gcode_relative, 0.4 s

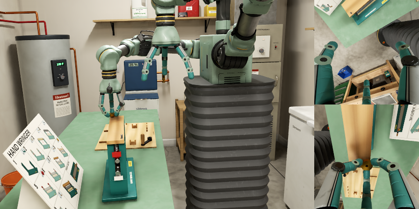R 531 131 236, -1 0 -100, 91 -42 -1, 22, tips 0 -19 146, 17 10 147, -16 9 146. L 317 413 426, 0 0 -100, 0 -100 0, 142, tips 0 82 147, 71 -41 147, -71 -41 147. Base. Camera 390 1332 539, -4 -97 -22, -100 5 -3

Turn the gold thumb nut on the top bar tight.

T1 G91 G1 X0.2 Y0.5 Z-1.0 A-0.1 B0.1 C-48.0 S7.6
T1 M100 (thumb) 0.0 1.1 -0.1
T1 M100 (index) -1.1 0.1 0.0
T1 M100 (middle) 0.9 -0.1 0.0
